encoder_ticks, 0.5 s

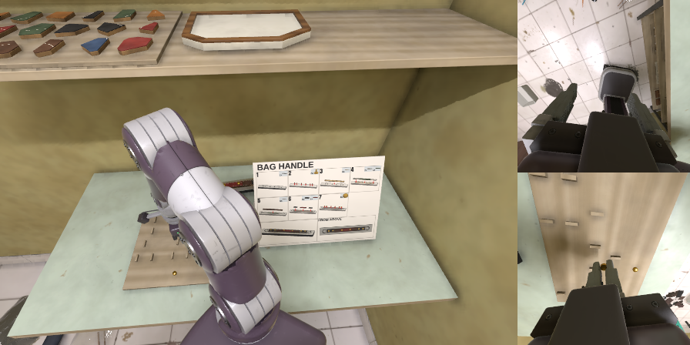R joints 23 16 40 104 2 20 108, 357 -311 78, 0 1 -100, -73 68 1, 12. L joints 5 4 31 108 0 37 -5, 381 218 182, 0 0 -100, 0 -100 0, 94. Torso joints 730. Base. Head -64 47. Camera -23 -72 786, 30 -62 -73, -90 -44 0
2309,2235,2502,3229,2074,2277,3278,12,2109,2094,2403,3274,2049,2470,1985,94,730,0,0,2048,1322,2579

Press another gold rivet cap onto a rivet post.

2465,2401,2408,3016,2057,2415,3055,0,2109,2093,2403,3275,2048,2470,1987,94,730,0,0,2048,1322,2579
